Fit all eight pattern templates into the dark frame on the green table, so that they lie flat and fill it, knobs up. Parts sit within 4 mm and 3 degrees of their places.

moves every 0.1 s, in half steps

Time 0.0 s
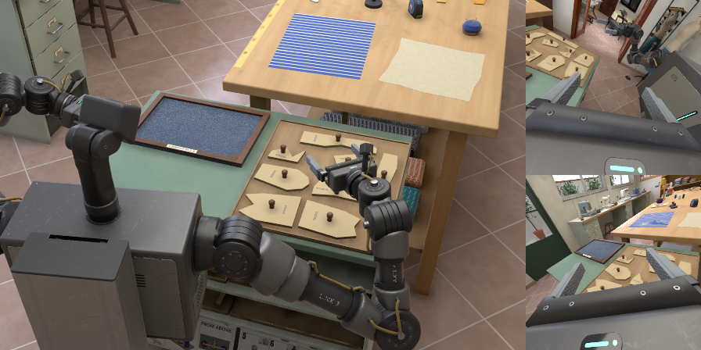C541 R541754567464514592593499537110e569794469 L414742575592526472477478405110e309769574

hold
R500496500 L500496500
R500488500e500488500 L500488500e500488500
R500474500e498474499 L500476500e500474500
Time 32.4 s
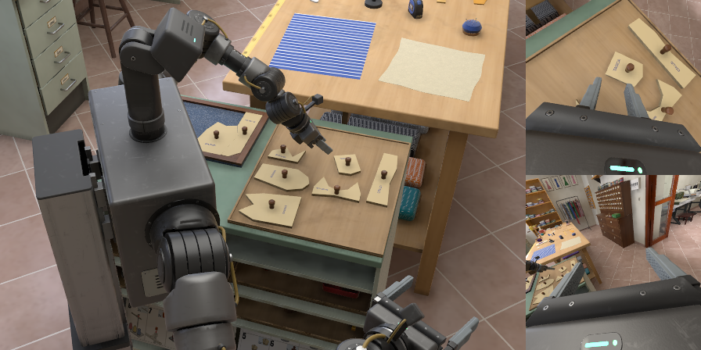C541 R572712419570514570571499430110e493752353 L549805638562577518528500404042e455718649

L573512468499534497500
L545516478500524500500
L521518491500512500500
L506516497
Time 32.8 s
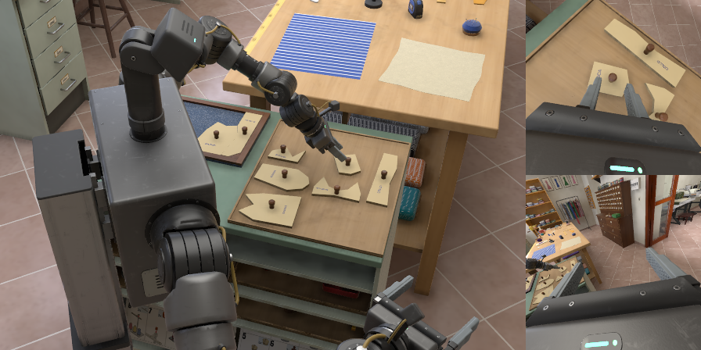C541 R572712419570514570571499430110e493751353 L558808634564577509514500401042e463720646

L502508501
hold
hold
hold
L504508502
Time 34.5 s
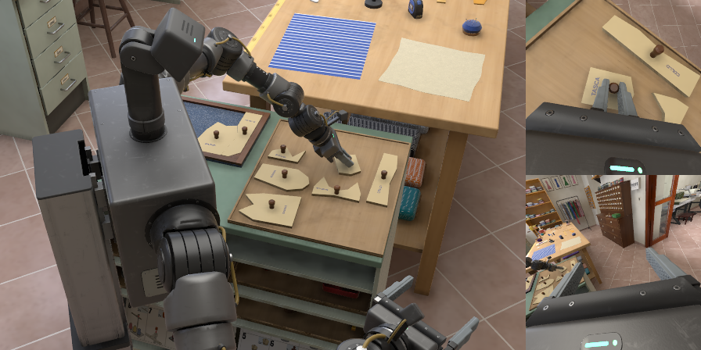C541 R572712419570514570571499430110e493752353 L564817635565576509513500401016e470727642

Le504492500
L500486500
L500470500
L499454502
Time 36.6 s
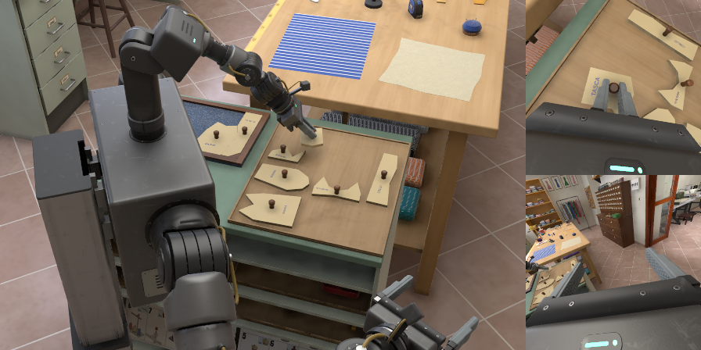C541 R572711419570514570571499430110e493752353 L535804654565576499499500400016e441715651

L391500574500516500500
L391500574500514500500
L391498574500514500500
L392498572500516500500
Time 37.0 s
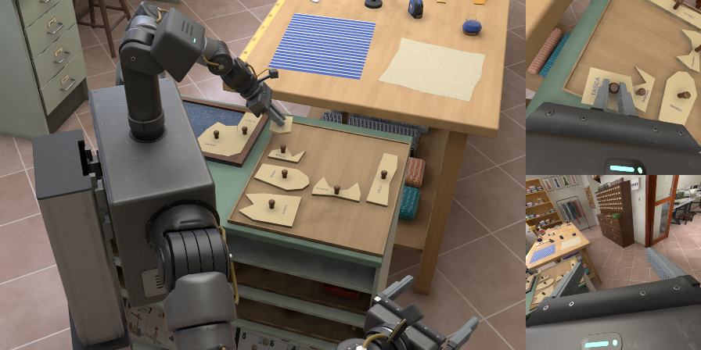C541 R572711419570514570571499430110e493752353 L512804670565576492488500401016e423713651

L390498571499516502500
L392500572499514502500
L394500573500514500500
L399502567500514500500
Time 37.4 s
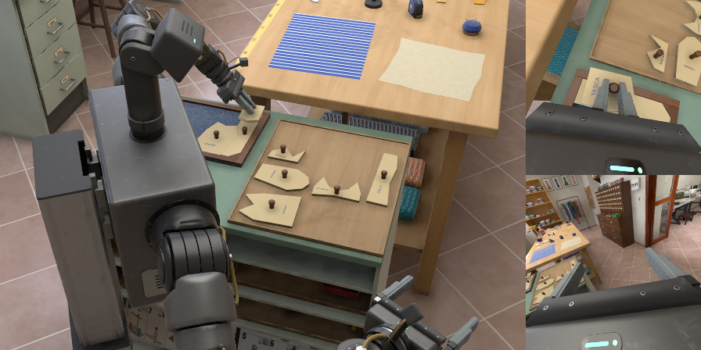C541 R572712419570514570571499430110e493752353 L491804683564576486478500402016e415711650

L409508561500512500500
L429520549502510501500
L451530533502508501500
L476538517
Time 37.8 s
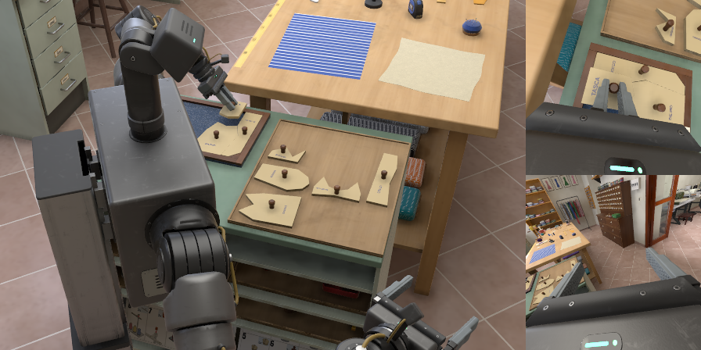C541 R571711419570514570571499430110e493752353 L476807694562576481471500404016e417715650

L490538506
L497526501
L498512499
hold
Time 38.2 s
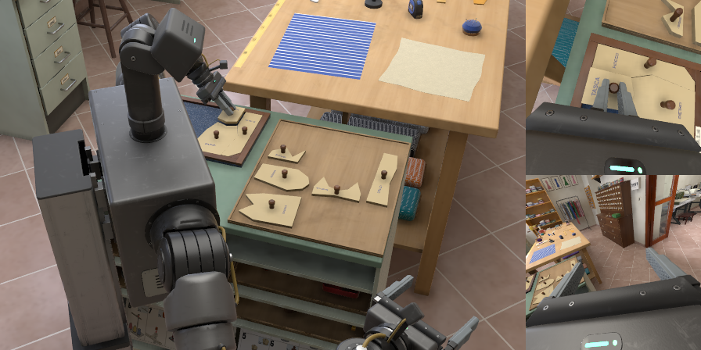C541 R572712419570514570571499430110e493752353 L474813694562576481471500404016e420720650

hold
hold
hold
L500502500498500499500
L500506500
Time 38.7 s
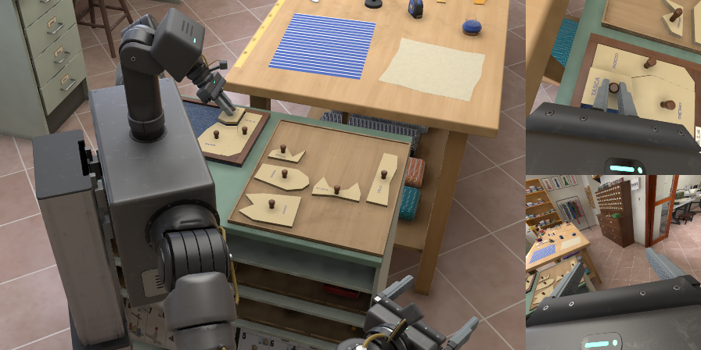C541 R572712419570514570571499430110e493752353 L474813694562576480471499404016e420721650

L500510500
L500510500
L500510500
L502508501
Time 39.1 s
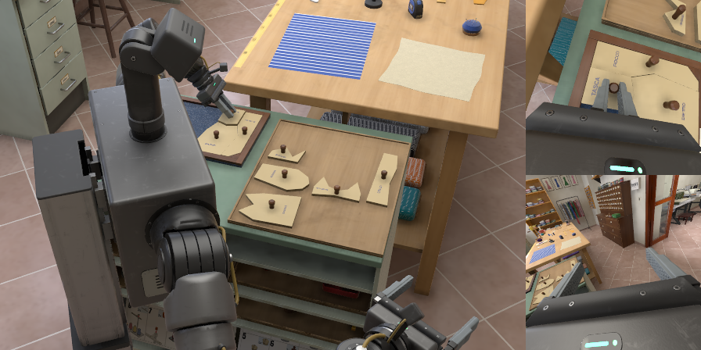C541 R572712419570514570571499430110e493752353 L474816694562576480471500404016e421723649

L501508498
L501506498
L500504500
hold
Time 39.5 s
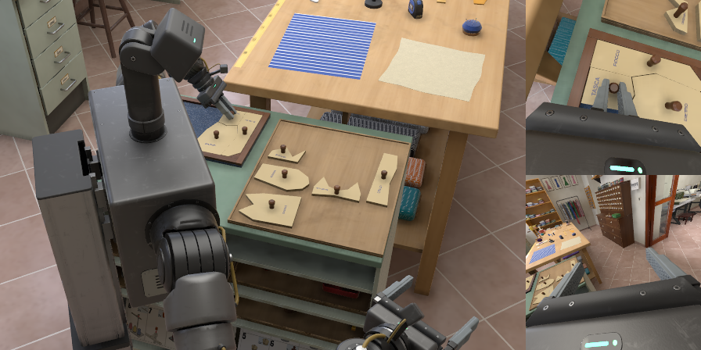C541 R572712419570514570571499430110e493752353 L475817694562576481471500404016e421725649

hold
hold
L500502500500502500512
hold
L500500500
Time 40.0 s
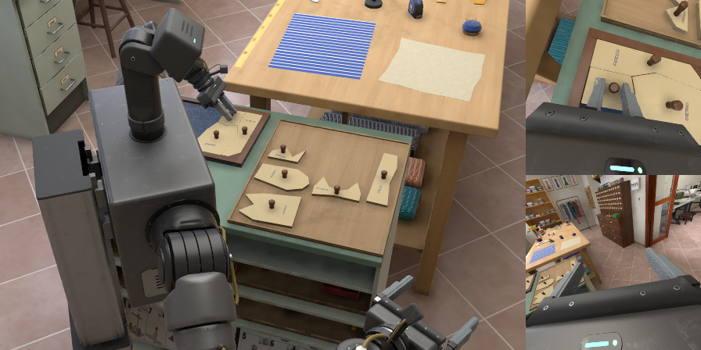C541 R572712419570514570571499430110e493752353 L475817694562576480470500405028e422726649

hold
hold
hold
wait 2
Le494500499
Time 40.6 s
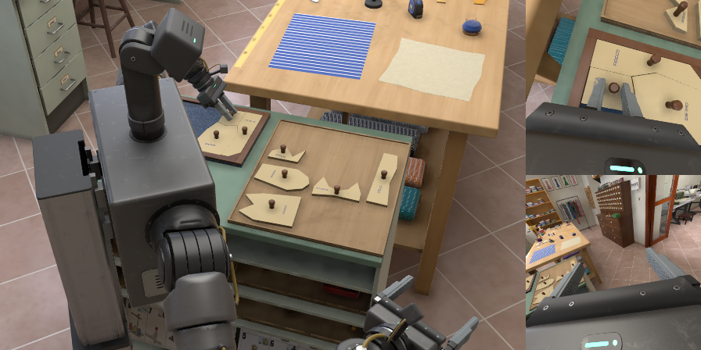C541 R572712419570514570571499430110e493752353 L475817694562576480470500405028e422725649

L500498500500500500514
L498486499
L500472500
L505450498500498500500
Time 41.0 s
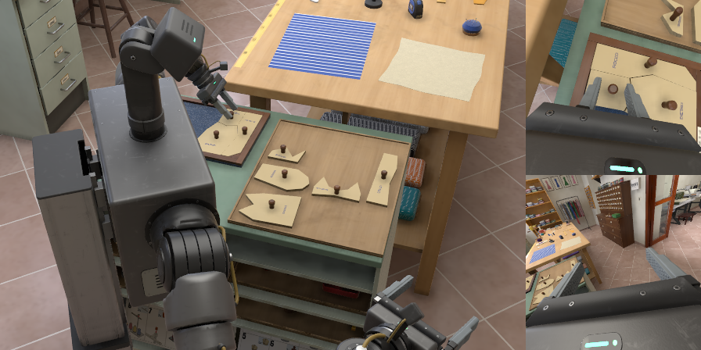C541 R572712419570514570571499430110e493752353 L475813694562576480470500405042e420722649

L510434494499494502500
L524440483499488502500
L544460469500482504500
L569482455502472505500
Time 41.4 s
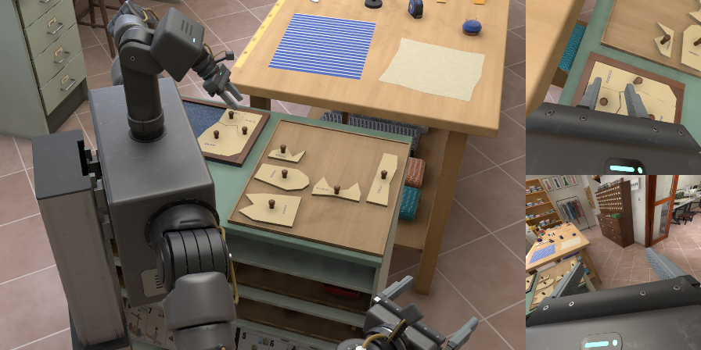C541 R571712419570514570571499430110e493752353 L480803691563577485478499402042e412711649

L585494445501464507500
L595500439499460506500
L600500435499458506500
L600500435501456507500
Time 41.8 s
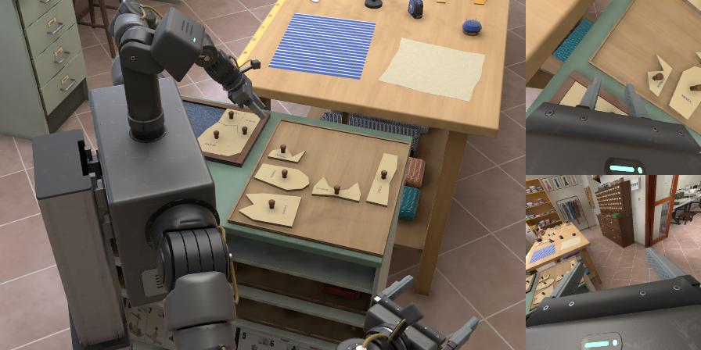C541 R572711419570514570571499430110e493752353 L502802677560580505511499401042e413710650

L598500434501456507500
L598500434499456506500e573534507
L598500434498456508500
L599502432498456508500
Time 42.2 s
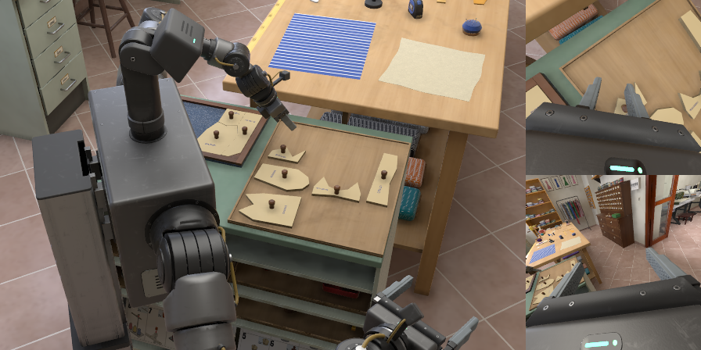C541 R572711419570514570571499430110e493752353 L523802663551583522541499409042e428716651

L599500432496456507500
L600500430496456507500
L599500432496456507500
L600500430496456507500
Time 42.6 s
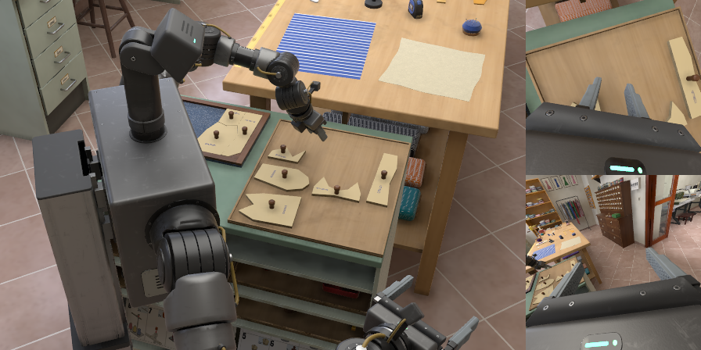C541 R572711419570514570571499430110e493751353 L544802648538586534568499426042e457724647

L598502429496454507500
L597502427495454506500
L597502427495454506500e654504395
L594502427495456506500e645486382
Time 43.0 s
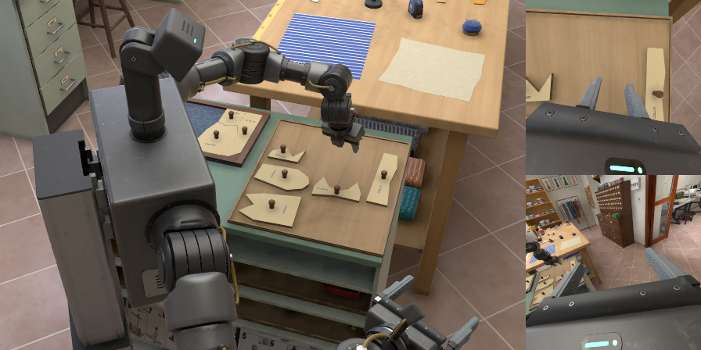C541 R572712419570514570571499430110e493751353 L564803633523589540588499452042e490727630

L593502429495456504500e636480366
L579502440496462503500e609484370
L562504451496470503500e582492378
L551506463497476501500e565494380
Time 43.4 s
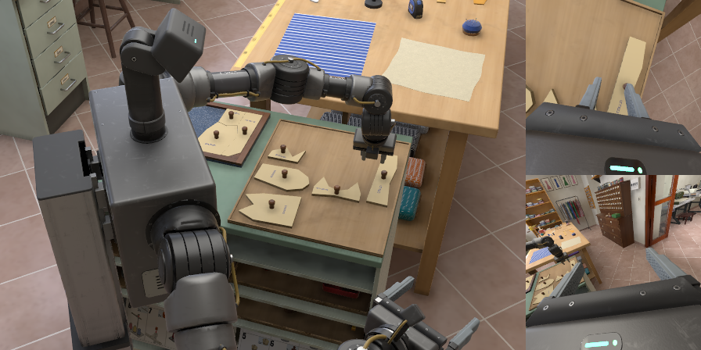C541 R572712419570514570571499430110e493751353 L580803621510591541597500475042e514724603

L536508474497484501500e551498389
L522508484498490499500e534500414
L524502488500494496500e521502439
L532498490501496494500e511506463
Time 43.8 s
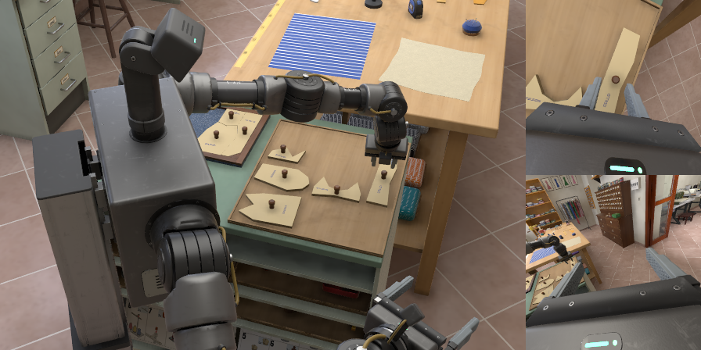C541 R572712419570514570571499430110e493752353 L586804617509591541598498482042e522724584

L514508491498494499500e503508481
L495520497497492505500e498510495
L498520499e498510495
L498514499e497510501
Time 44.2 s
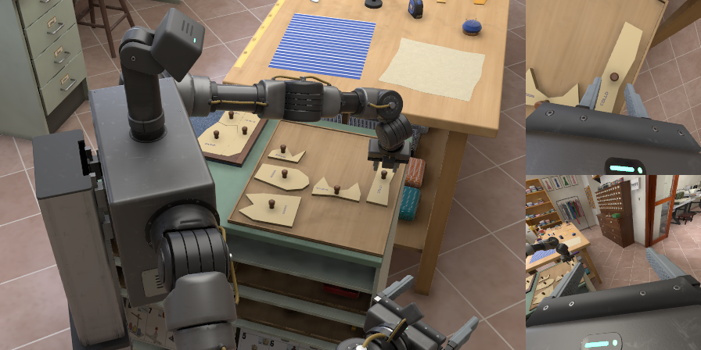C541 R572712419570514570571499430110e493752353 L587807616506591540599500486042e522725581

Le496508507
hold
hold
hold
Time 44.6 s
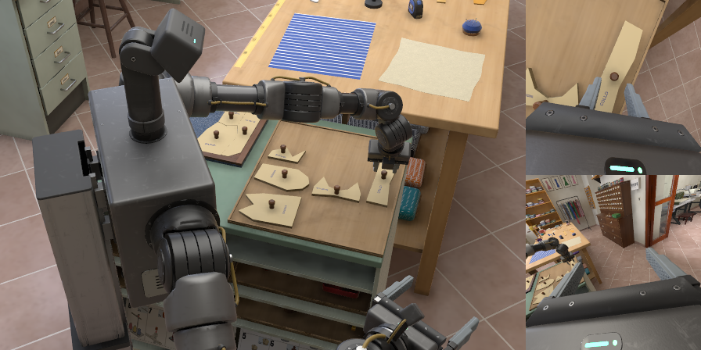C541 R572712419570514570571499430110e493752353 L587808616506591540599500486042e522726582

L504506505e496506503
L506516510e496510503
L504532518502500501500e493524505
L505544521503500499490e488536505
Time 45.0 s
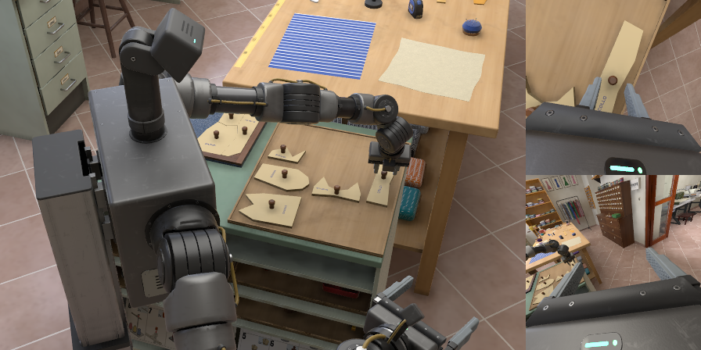C541 R572712419570514570571499430110e493752353 L588812618505591541599500486042e521728582

L503538520e485536510
L502522514e488526510
L501510507500500500500e493516505
hold
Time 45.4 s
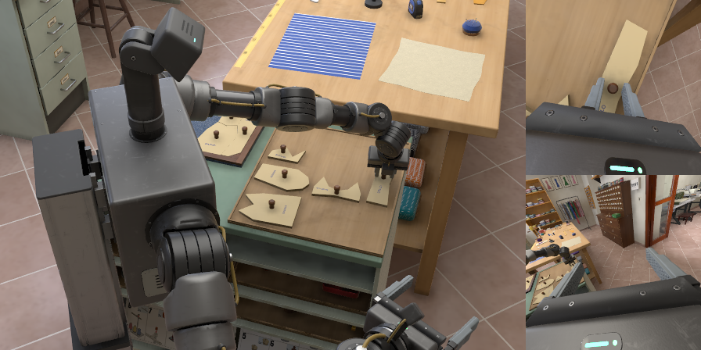C541 R572711419570514570571499430110e493752353 L588817621505591541599500486032e519734584

hold
L500502500500500500468
hold
hold
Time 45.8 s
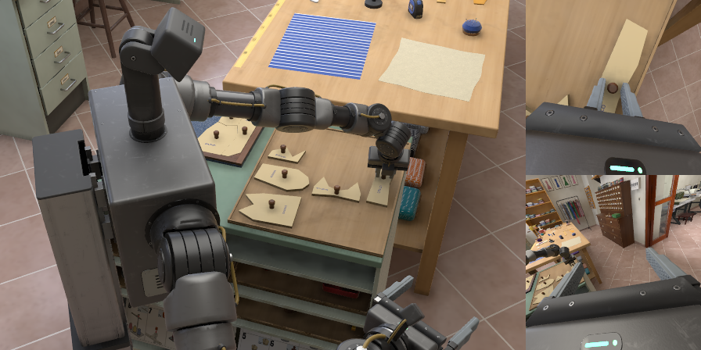C541 R572712419570514570571499430110e493752353 L588817621505591541599500486021e519734584

hold
hold
hold
L500496500
L500484500e496502512
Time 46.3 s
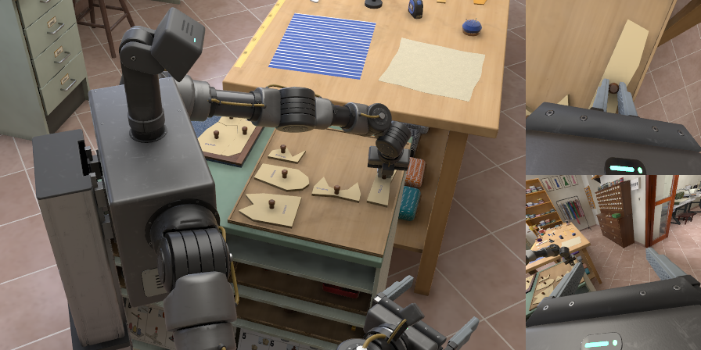C541 R572712419570514570571499430110e493752353 L588817621505591541599500487017e519734584

L500470500e491502525
L500456500
L499446502
L497454501500500500500
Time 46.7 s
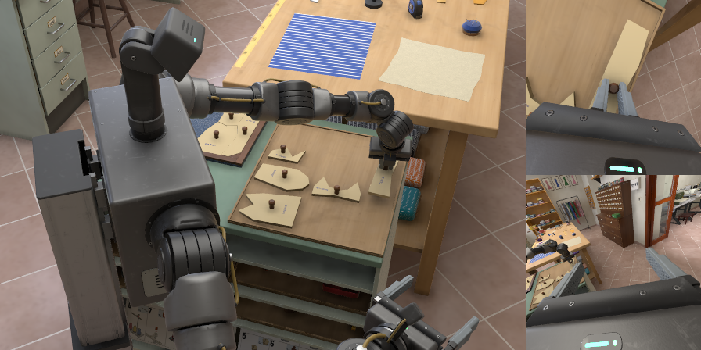C541 R572711419570514570571499430110e493752353 L588807621506591541599500486017e518732589

L498468499
L500484500
hold
hold
hold
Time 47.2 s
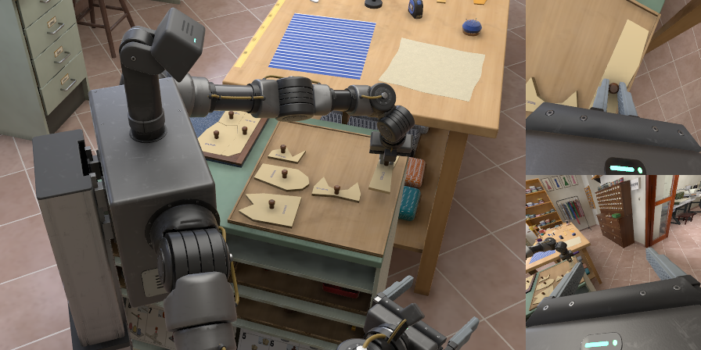C541 R572712419570514570571499430110e493752353 L588804621506591541599500486017e518731590

L495500502
L490500506500502500500
L472500519500508500500
L452498531500514500500
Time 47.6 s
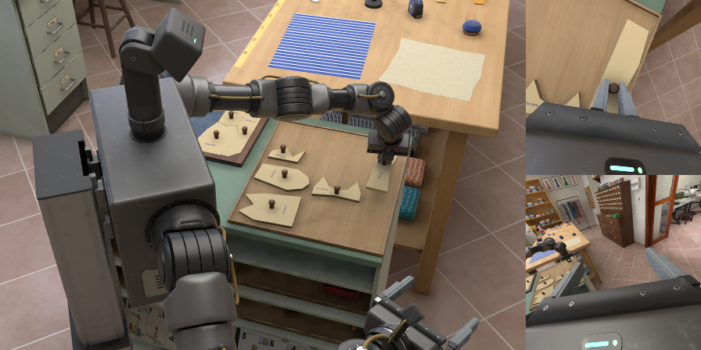C541 R572712419570514570571499430110e493752353 L586804622507591541599500484017e515733595

L427500550500522500500
L413498558500526500500
L423496552500524500500e428508594
L441498539499518502500e450468578
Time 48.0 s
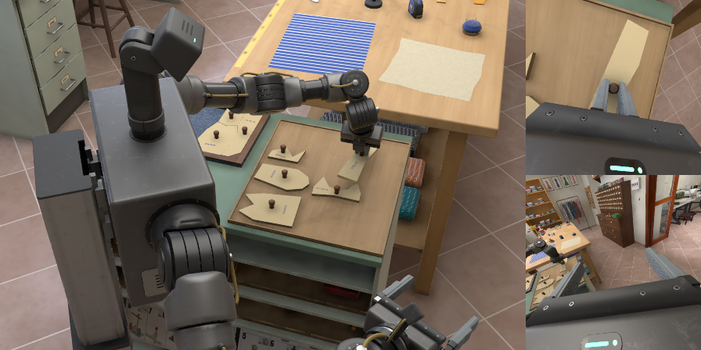C541 R571711419569514571571499430110e493752353 L570804632515590540594499467017e500741614

L448500529498512504500e458466564
L452500527498512504500e454484553
L446500535499516502500e440488559
L423500552500524500500e410470582
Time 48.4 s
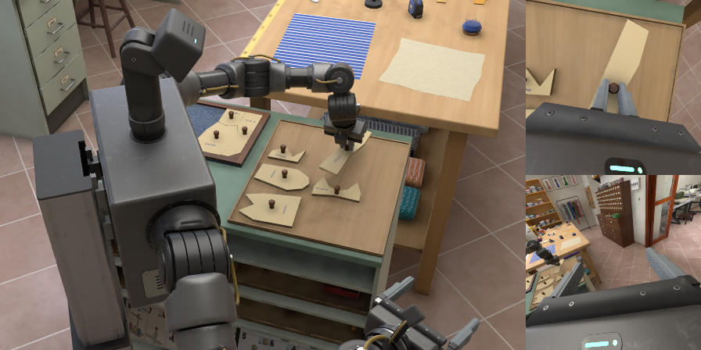C541 R572712419570514570571499430110e493752353 L560804639517591538591500458017e490736627

L398500566500530500500e380458595
L387500569497532501500e362464588
L388498568497532501500
L390498569498534499500
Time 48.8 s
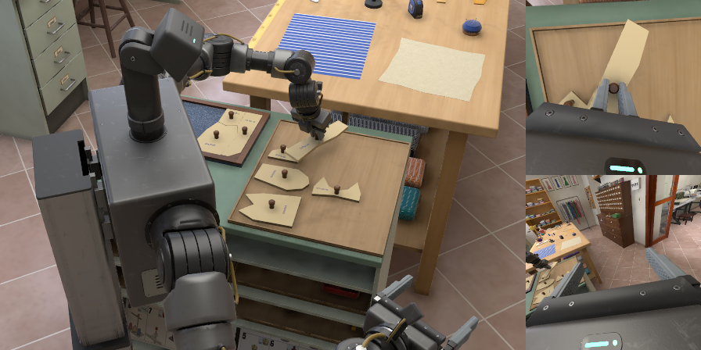C541 R571711419569514571571499430110e493752353 L538804652525591533579501439017e463729644

L391498570500534500500
L391496570500534500500
L389496570500534500500
L390498569498532499500
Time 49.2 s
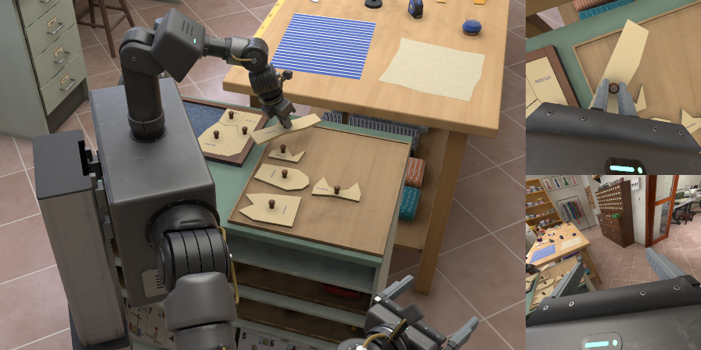C541 R572711419569514571571499430110e493752353 L514804667532591526562501421017e433721651

L390498569498532499500
L389498570501532498500
L391496570501534498500
L391498570500532500500
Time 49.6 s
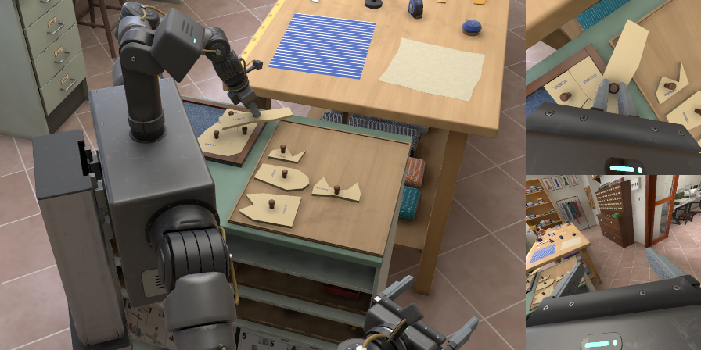C541 R572711419570514571571499430110e493752353 L491804681538591517541500409017e414711650

L390498569500532500500
L388498568500532500500
L388498568500532500500
L388498568502532501500
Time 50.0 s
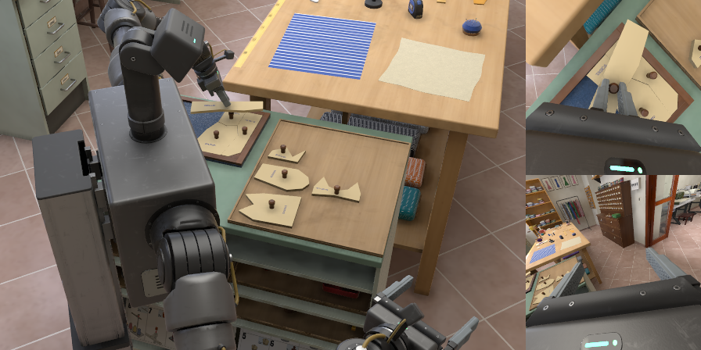C541 R572712419570514570571499430110e493752353 L467803695541591507518500402017e406705648

L391500565502532501500
L398504562500530500500
L411512553500526500500
L433524542502518501500
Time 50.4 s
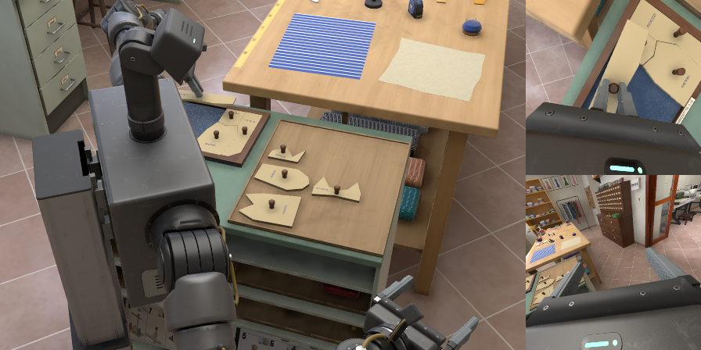C541 R571711419570514570571499430110e493752353 L446804708542591499496500400017e409710649

L456534529502512501500
L476538515499506502500
L493534505
L499522502502500501500
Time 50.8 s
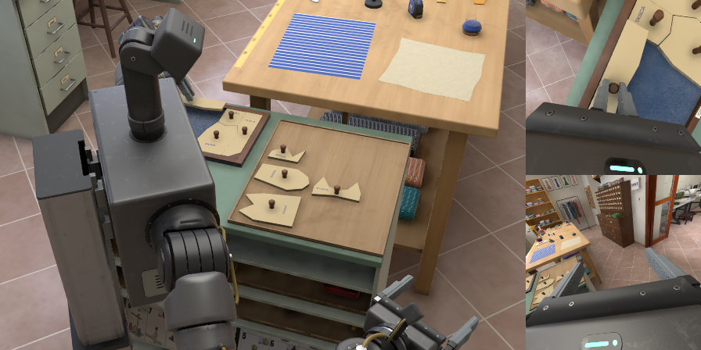C541 R572712419570514570571499430110e493752353 L440811712541591496490500400017e418723649

L498510499
L498502499500500500500
hold
hold
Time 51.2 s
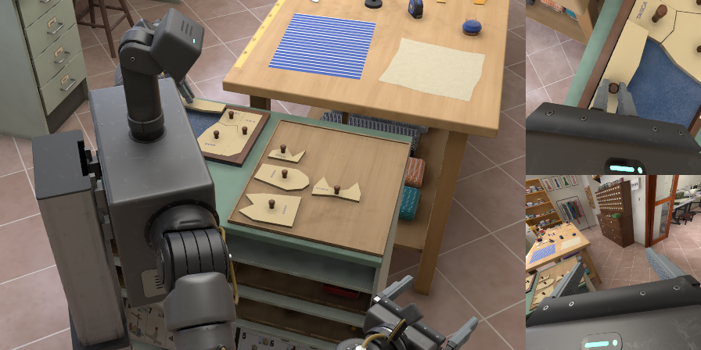C541 R571711419570514570571499430110e493752353 L439813712541591496490500400017e419724649

hold
L500500500
L500504500500502500500
L502508501
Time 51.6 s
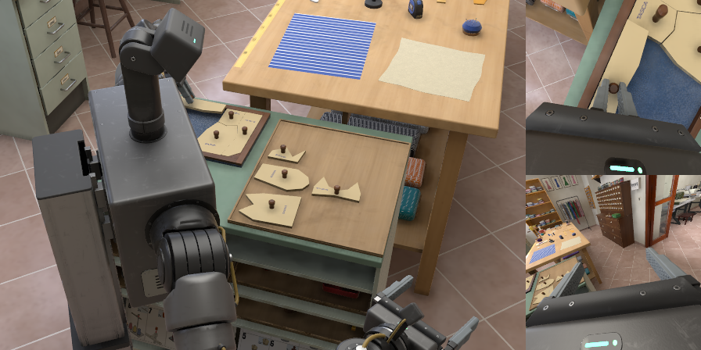C541 R571711419570514570571499430110e493752353 L439813712541591496490500401017e419725649

L502510501
L502510501
L499510502
L499508502
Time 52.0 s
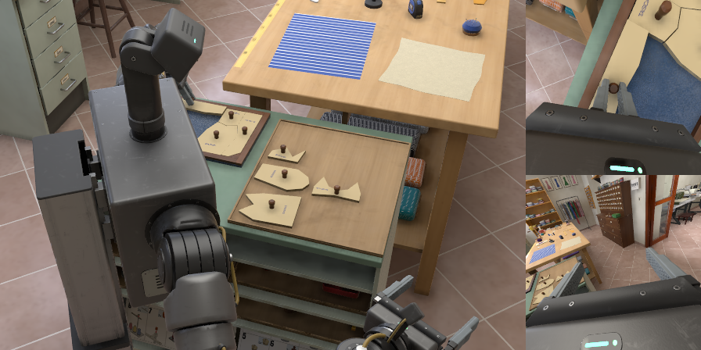C541 R572712419570514570571499430110e493752353 L440816712541591496489500401017e421728648

L499508502
L500506500
hold
L500502500
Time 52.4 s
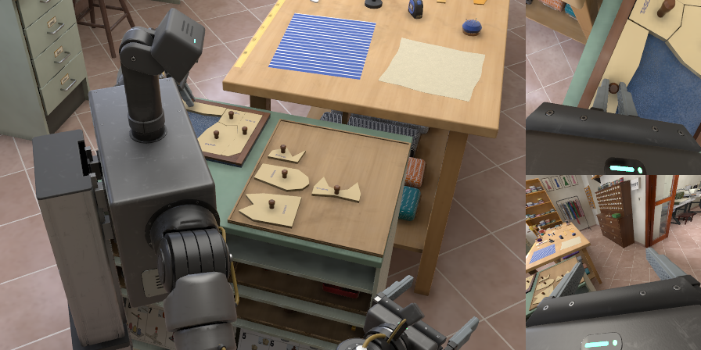C541 R572712419570514570571499430110e493752353 L440817713541591496489500401017e422730648

hold
hold
L500502500500500500511
hold
hold
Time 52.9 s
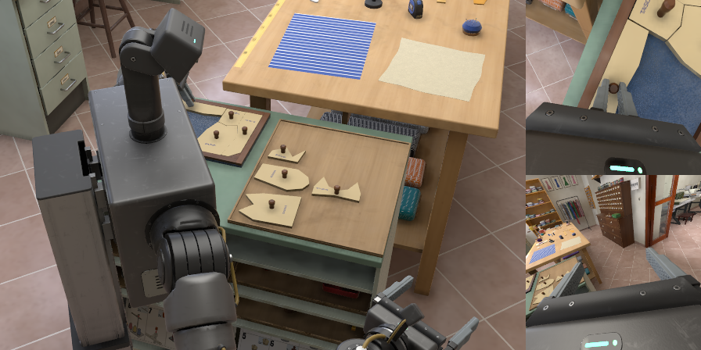C541 R572712419570514570571499430110e493752353 L440817713541591496489500401018e423731648

hold
L502498501500500500514
L502486501
L500472500
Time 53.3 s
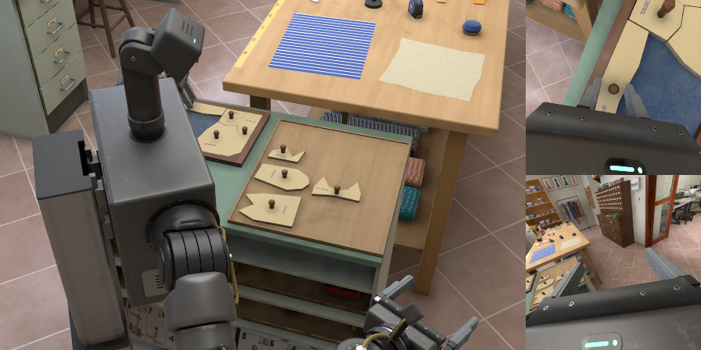C541 R572712419570514570571499430110e493752353 L440816713541591496489500401042e422730648

L503452499
L513442496501502498500
L531450489499504497500
L552466482499508497500
